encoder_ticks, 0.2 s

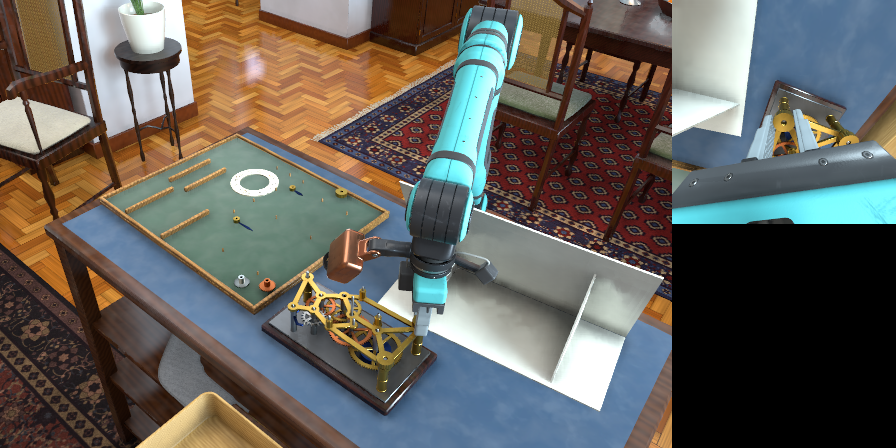R joints -16 13 87 0 79 77, 764 207 101, 0 0 -100, 87 49 0, 27. Base. Camera 1415 455 820, -66 -43 -61, -56 83 3
1861,2202,3043,2049,2945,2926,27,0,0,2048

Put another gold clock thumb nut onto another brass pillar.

1861,2203,3041,2049,2945,3308,17,0,0,2048
